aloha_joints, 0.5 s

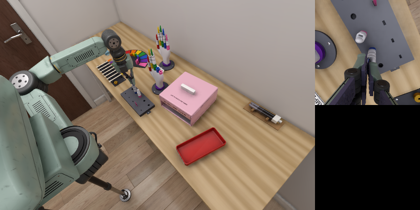R joints -101 108 82 108 69 87 -70, 575 307 898, 8 -4 -100, -87 49 -9, 1. Torso joints 583. Base. Camera 360 -337 1495, 28 55 -79, 78 -61 -15
[-1.760, 1.887, 1.424, 1.890, 1.196, 1.524, -1.216, 0.01, 0.583, 0.000, 0.000, 0.000]

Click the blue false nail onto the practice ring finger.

[-1.759, 1.876, 1.441, 1.899, 1.212, 1.510, -1.220, 0.00, 0.583, 0.000, 0.000, 0.000]
